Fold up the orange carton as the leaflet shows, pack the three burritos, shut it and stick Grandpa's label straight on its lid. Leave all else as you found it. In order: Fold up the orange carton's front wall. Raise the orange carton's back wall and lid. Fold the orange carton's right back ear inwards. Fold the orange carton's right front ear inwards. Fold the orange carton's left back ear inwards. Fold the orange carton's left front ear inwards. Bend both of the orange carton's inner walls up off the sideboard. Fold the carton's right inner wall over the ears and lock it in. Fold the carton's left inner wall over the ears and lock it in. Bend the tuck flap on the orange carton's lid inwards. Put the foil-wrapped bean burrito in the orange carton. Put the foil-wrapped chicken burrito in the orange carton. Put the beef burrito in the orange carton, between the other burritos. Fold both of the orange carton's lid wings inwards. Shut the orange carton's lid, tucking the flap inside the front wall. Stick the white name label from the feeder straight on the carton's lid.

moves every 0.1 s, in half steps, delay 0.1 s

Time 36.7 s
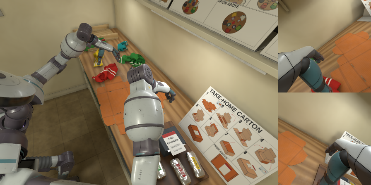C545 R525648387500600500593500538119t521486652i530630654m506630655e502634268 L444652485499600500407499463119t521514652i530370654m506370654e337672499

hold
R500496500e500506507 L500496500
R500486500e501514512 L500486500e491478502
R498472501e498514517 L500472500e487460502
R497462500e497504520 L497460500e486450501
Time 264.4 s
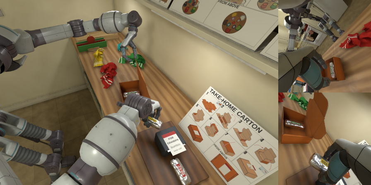C545 R515662369513599493550500587044t522524653i530588654m506589654e435615254 L487641482537588469576491564032t521468653i530416654m506415655e384611531

R432500589500462502500e529508541
R444498594502462502500e534510551
R454500592502462502500e537512557
R462500595500462502500e542512570
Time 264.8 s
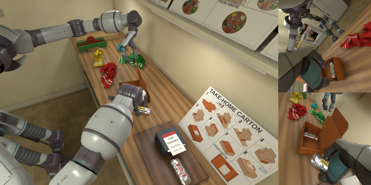C545 R501662387514599496524500597044t522524653i530588654m506589654e441617261 L487641482537588469576491564032t521468653i530416654m506415655e384611531

R467500600500460502500e544512578
R473500602500460502500e543512586
R475504600500462500500e541514590
R478512592502466500500e533516585
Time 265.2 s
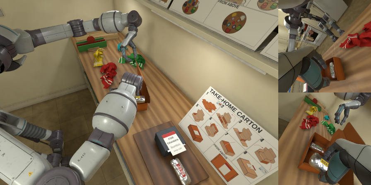C545 R494662408514599500496500600044t522524653i530588654m506589654e450619277 L487641482537588469576491564032t521468653i530416654m506415655e384611531

R481520579502472500500e526518574
R488516547500482500500e514512545
hold
R500496500502500500500
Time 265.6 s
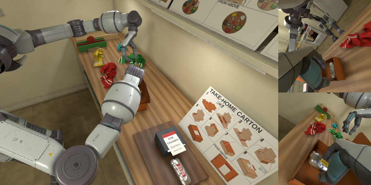C545 R490666424514599503476500597044t522524653i530588654m506589654e455622292 L487642482537588469576491564032t521468653i530416654m506415655e384611531

hold
R500504498
R504530500
R506560501
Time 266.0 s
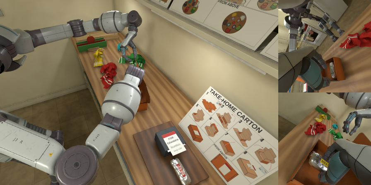C545 R490665424514599504476500597044t522524653i530588654m506589654e455623292 L487641481537587469576491564032t521468653i530416654m506415655e384611531

R508576501500498500500
R510572501e493528507
R506562501
R502550500
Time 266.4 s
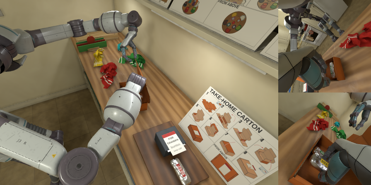C545 R492679424513599504475500597044t522524653i530588654m506589654e453629293 L487641482537588469576491564032t521468653i530416654m506415655e384611531

R498544500
R498534500t500509498i500494499m500496499
R500520500t500503500i500498500m500499500
Rt500499500i500501500m500501500
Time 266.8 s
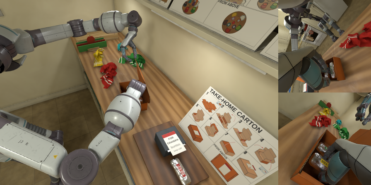C545 R492689424513599504475499597044t522524653i530588654m506588654e452634294 L487641482537587469576491564032t521468653i530416654m506415655e384611531

hold
Ri500501500m500501500
Rt500500499i500501500m500502500
Rt500498500i500503500m500504500
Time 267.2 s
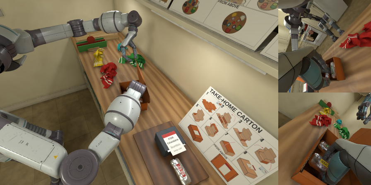C545 R492690424514599504475499597047t522522653i530590655m506590655e452634294 L487641482537587469576491564032t521468653i530416654m506415655e384611531

Rt500495500i500507500m500508500
Ri500506500m500508500
Rt500499500i500503500m500507500
hold
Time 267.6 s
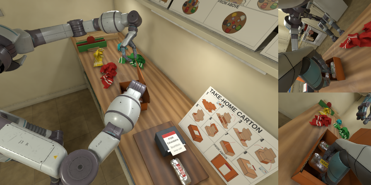C545 R492690424514599504475499597057t522518653i530596655m506596655e452634294 L487641482537587469576491564032t521468653i530416654m506415655e384611531

Rt500502500
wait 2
Rm501500500
Rm501499500
R500502500
Rm500498500
hold
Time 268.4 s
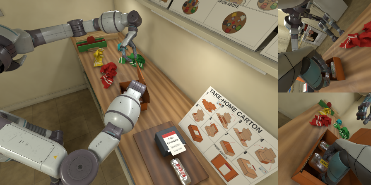C545 R492690424514599504475499597057t522519653i530596655m506598654e452634294 L487641482537587469576491564032t521468653i530416654m506415655e384611531

hold
R500464500
R500426500e512460497
R498398500
R493400493498502500500
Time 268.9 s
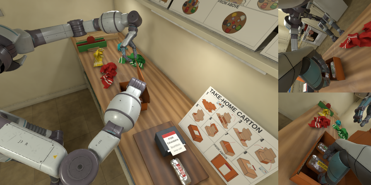C545 R492683424514599504475499597056t522519653i530596655m506597654e453631293 L487641482537588469576491564032t521468653i530416654m506415655e384611531

R497412470498510500500
R507430442500518500500
R515462415500526502500e475472420
R523484400500532502500e466478409
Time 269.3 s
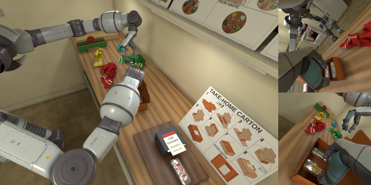C545 R492664418515599502481500598056t522519653i530596655m506597654e453622287 L487641482537587468576491564032t521468653i530416654m506415655e384611531

R527496392500536500500e458484406
R529498392500536500500e453486412
R533498394500536500500e453486420
R539498397500536500500t500498500i500502500m500501500e454486428
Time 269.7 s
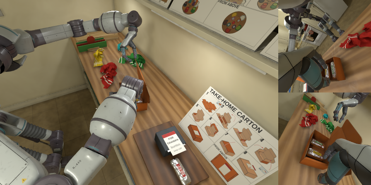C545 R497662396514599499506500600056t522519653i530596655m506597654e445618268 L487641481537587469576491564032t521468653i530416654m506415655e384611531

R545500397500536500500t500495500i500506500m500505500e459486438
R552498402500536500500t500492500i500508500m500508500e462486447
R558500405498536500500e468488457
R562498409498536500500e473486466
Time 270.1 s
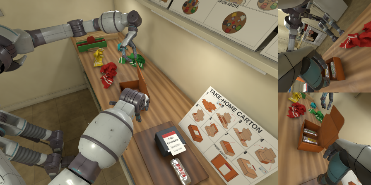C545 R506662375513599496532500595065t522515653i530601655m506601654e436616254 L487641482537587469576491564032t521468653i530416654m506415655e384611531

R566498409500536500500
R568500409500536500500
R568500411498534498500
R568500411498534498500
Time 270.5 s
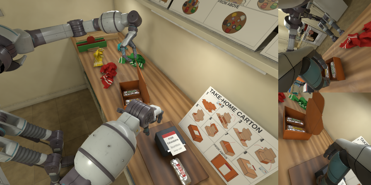C545 R520662356511599493555500583072t521512653i530604655m506605654e430614248 L487641482537587469576491564032t521468653i530416654m506415655e384611531

R568500411498536498500e489490487
R568500411498536498500e493490491
R568498411498536498500e495492494
R568500411498536500500e498496498
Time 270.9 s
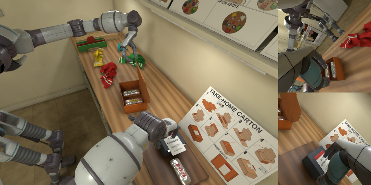C545 R534661337509599490575500567072t522512653i530604655m506605654e428612245 L487641482537587469576491564032t521468653i530416654m506415655e384611531

R568500409498534500500e504496502
R563500417498532498500e506498504
R541500447498522498500
R516500481
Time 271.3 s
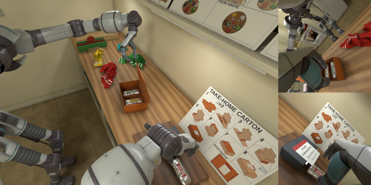C545 R548661318506599488589500546072t522512653i530604655m506605654e429611246 L487641482537588469576491564032t521468653i530416654m506415655e384611531

hold
hold
hold
hold
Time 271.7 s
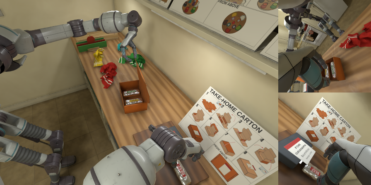C545 R550661316506599487591500543072t522512653i530604655m506605654e429611246 L487641482537587469576491564032t521468653i530416654m506415655e384611531

R504532498500502500500
R506562497500504500500
R508578495
R509570493
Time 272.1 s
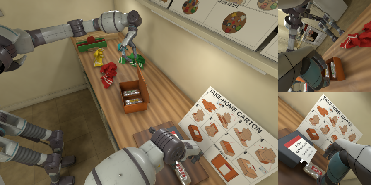C545 R550667315505599487591500541072t522512653i530604655m506605654e429614247 L487641482537587469576491564032t521468653i530416654m506415655e384611531

R505568492e500516504
R503564492
R503552494
R501544494
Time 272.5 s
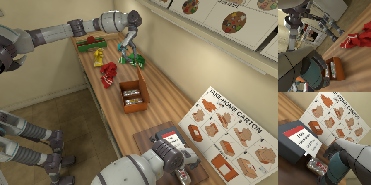C545 R552682314505599487591500541072t522512653i530604655m506605654e429618248 L487641482537587469576491564032t521468653i530416654m506415655e384611531

R500524496
hold
R500500500
R500500500500502500500t500504500i500498500m500498500
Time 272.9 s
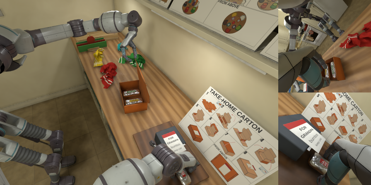C545 R552687313506599487591500541072t522512653i530604655m506605654e429620248 L487641482537587469576491564032t521468653i530416654m506415655e384611531

Rt500507500i500495500m500495500
hold
Rt500505500i500495500m500495500
Rt500503500i500495500m500495500
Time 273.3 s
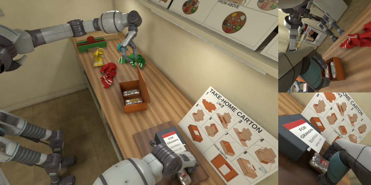C545 R552687313505599487592500540062t522518653i530600655m506600654e429620248 L487641482537587469576491564032t521468653i530416654m506415655e384611531

Rt500503500i500495500m500495500
Rt500503500i500495500m500495500
Rt500504500i500495500m500495500
Rt500504500i500495500m500495500
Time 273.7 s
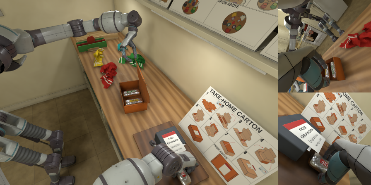C545 R552687313505599487592500540052t522521653i530594655m506594654e429620248 L487641482537587469576491564032t521468653i530416654m506415655e384611531

Rt500504500i500495500m499495500
Rt500499500i500495500m499495500
Rt500502500i500498500m499500500
Rt500507499i500497499m500499499
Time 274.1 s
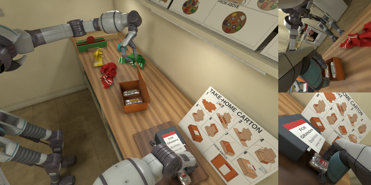C545 R552687313505599487592500540047t522521654i530589655m505589655e429620248 L487641482537587469576491564032t521468653i530416654m506415655e384611531

Rt500513498i500495499m501499499
R500496498t500513498i500494499m501497499
R503480492t501513498i500492498m500495499
R507458485i500491498
R508436483
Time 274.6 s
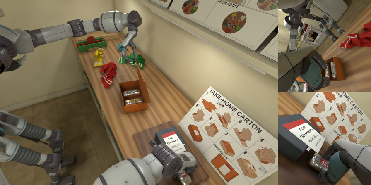C545 R552686313505599487592500540044t521525653i530589655m506590654e429620248 L487641482537588469576491564032t521468653i530416654m506415655e384611531

R505420486
R503408492e499466492
R500410498e503464494
R500440500
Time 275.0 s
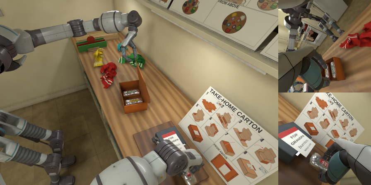C545 R553671310506599487592500540044t522525653i530589654m506589654e429615246 L487641482537587469576491564032t521468653i530416654m506415655e384611531

hold
R502498500
hold
hold
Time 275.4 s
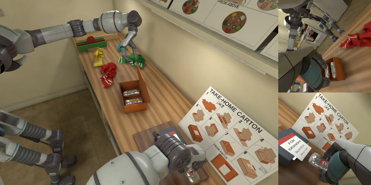C545 R553663310506599487592500540044t522525653i530589654m506589654e429612246 L487641482537587469576491564032t521468653i530416654m506415655e384611531

hold
R471498538500486500500
R443498575500472500500
R430498594500466500500
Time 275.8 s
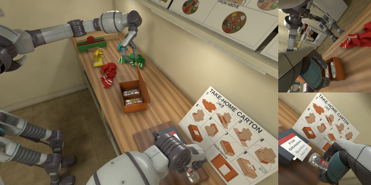C545 R552663312506599487590500543044t522525653i530589654m505589654e429612246 L487641482537588469576491564032t521468653i530416654m506415655e384611531

R430494594500466500500e494498496
R430496594502466500500e500498500
R432496595502466502500e504500504
R430502594502464502500e507506509
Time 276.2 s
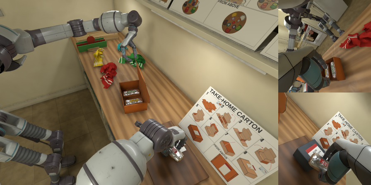C545 R537662332510599489577499564044t522525653i530589654m505589654e427612244 L487641482537587469576491564032t521468653i530416654m506415655e384611531

R430496594502464502500e513502513
R430498592500466502500
R430496594500466502500
R432494595502466502500
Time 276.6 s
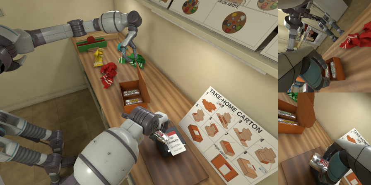C545 R523663351512599491559500581044t522525653i530588654m505589654e429613247 L487641482537588469576491564032t521468653i530416654m506415655e384611531

R432498595502466502500
R436500595500464502500e529508537
R439498601500464502500e536506545
R447496604502466500500e540508552
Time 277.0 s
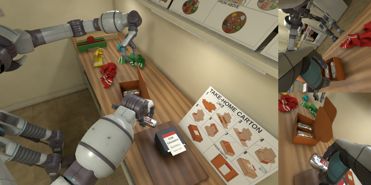C545 R509662371513599494537500593044t522525653i530588654m505589654e434615253 L487641481537588469576491564032t521468653i530416654m506415655e384611531

R451500606502468502500e543516562
R459498607500468502500e544512568
R465498607500468500500e546510578
R467500610500470500500e545512584
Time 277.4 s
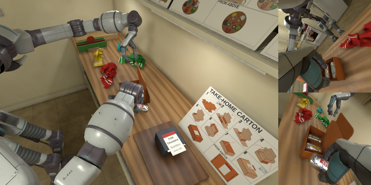C545 R498662393514599498514500599044t522525653i530588654m505589654e443618265 L487641482537587469576491564032t521468653i530416654m506415655e384611531

R470500612502470500500e545512590
R472502612502470502500e542510594
R475502610500470500500e538510598
R475510602500472500500e530514593
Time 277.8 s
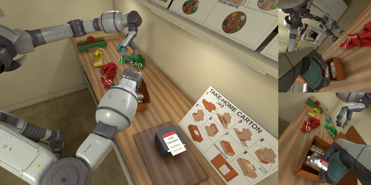C545 R492662416514599501492500600044t522525653i530588654m505589654e452620284 L487641482537588469576491564032t521468653i530416654m506415655e384611531

R478520588502476500500e521516582
R488516551502486500500e510514547
R496504518e503504516
hold
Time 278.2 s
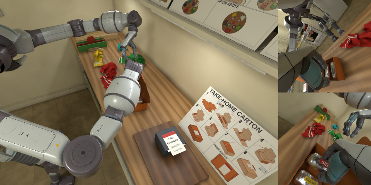C545 R488665434513599503475500597044t522525653i530589654m505589654e457622300 L487641482537587469576491564032t521468653i530416654m506415655e384611531

hold
hold
hold
R506530503
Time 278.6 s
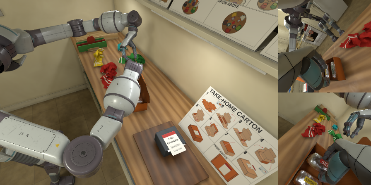C545 R488665434513599504475500597044t522525653i530588654m505589654e457623300 L487641481537588469576491564032t521468653i530416654m506415655e384611530

R510560503
R510570501
R508554501
R500544500
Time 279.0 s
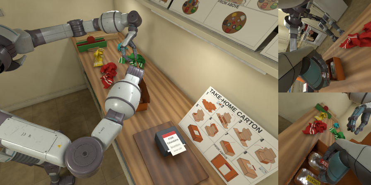C545 R489675434513599504475500597044t522525653i530588654m505589654e456628301 L487641482537588469576491564032t521468653i530416654m506415655e384611531

R498536500t501509498i500494499m500497499e498512500
R498522500t500503500i500498500m500499500
Rt500499500i500501500m500501500
hold
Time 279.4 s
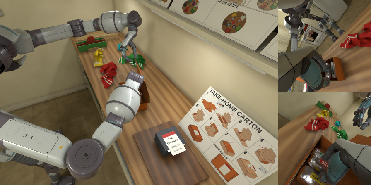C545 R490682434513599504475500597044t522524653i530589654m505589654e455631301 L487641482537588469576491564032t521468653i530416654m506415655e384611531

Ri500501500m500501500
Rt500499500i500501500m500501500
Rt500497500i500504500m500503500
Rt500495500i500507500m500506500
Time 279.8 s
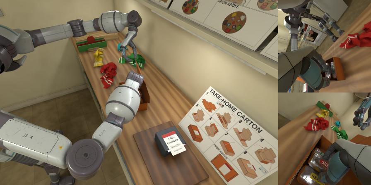C545 R489683434513599504475500597047t521523653i530590654m505591654e455631301 L487641482537587469576491564032t521468653i530416654m506415655e384611531

Ri500508500m500505500
Rt500496500i500503500
hold
hold
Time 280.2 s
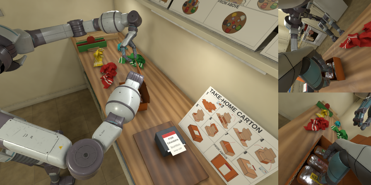C545 R489683434513599504475500597058t521519653i530597654m505596654e455631301 L487641482537587469576491564032t521468653i530416654m506415655e384611531

hold
R502462500
R500424498t500502500i500498500m500498500
R497396490500498500500t500507500i500495500m500495500e511450491
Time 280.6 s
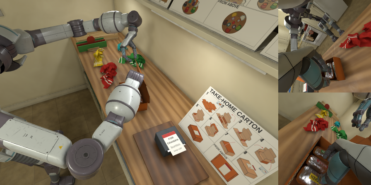C545 R490678434514599504475500597058t521518653i530596654m505597654e456630301 L487641482537588469576491564032t521468653i530416654m506415655e384611531

R490402475498494500500t500510500i500492500m500491500e508448483
R503416446496484500500t500511500i500495500m500495500e501456468
R515434421496476500500t500504500i500495500m500495500e494468457
R526444404496472502500t500503500i500496500m500496500e490474451
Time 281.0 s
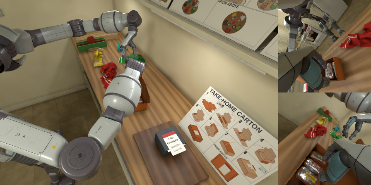C545 R489659427514599503468501595041t521528653i530589654m505589654e457620297 L487641482537587468576491564032t521468653i530416654m506415655e384611531

R526446402496470502500t500499500i500499500m500499500e492474457
R530448404494470501500t500504499i500498499m500499499e493474465
R534450411496468500500t500502500i500498500m500498500e494474473
R529464436500466496500t500501500i500499500m500499500
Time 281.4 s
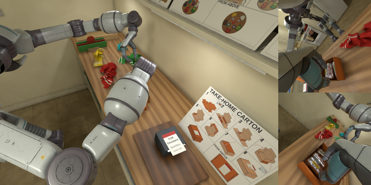C545 R495648407514599504449504586036t521530653i530586654m505587654e455615287 L487641481537588469576491564032t521468653i530416654m506415655e384611531

R523484460507466493500t500503500i500498500m500499500
R518494475511464491500t500501500i500499500m500499500
R520494478511464491500t500502500
R520492480511464491500t500506499i500496500m500497500
